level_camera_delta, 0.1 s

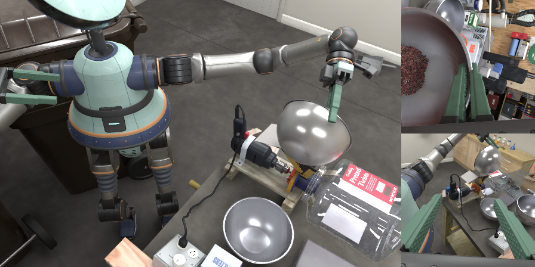R -346 495 571, 94 28 20, 23 -7 -97, 80. L 326 566 544, -25 43 -87, 8 -89 -46, 5. Camera 1031, 0 75 66, 100 -1 0

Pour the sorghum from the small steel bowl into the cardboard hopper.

R500500500 L510500511493500507496
